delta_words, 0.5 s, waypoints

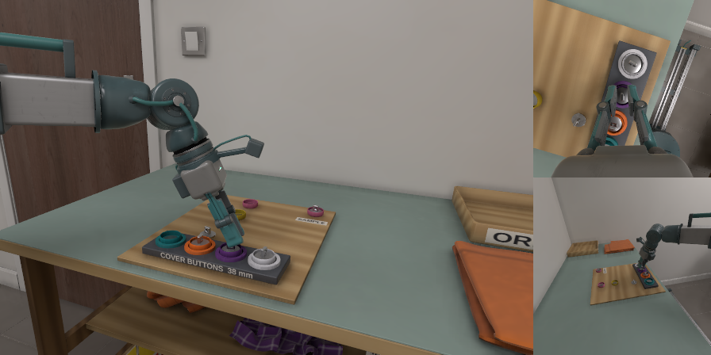R -47 257 531, 42 91 -1, -1 0 -100, 17. Camera 320, 1 28 96, 100 -3 0

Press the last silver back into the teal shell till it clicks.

R left 28 up 16 away 48 tipaway 1 cw 16 tipleft 1 open 5
